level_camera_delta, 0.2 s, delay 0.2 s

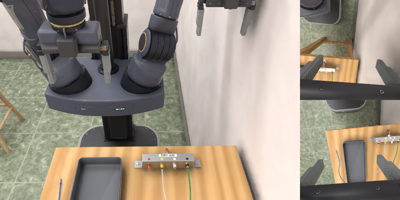R -153 351 478, 0 100 0, 100 0 1, 110. L 193 338 673, 0 100 0, 100 0 1, 110. Camera 646, 0 66 75, 100 0 0

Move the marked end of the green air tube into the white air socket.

R500500500 L495508487500500500478
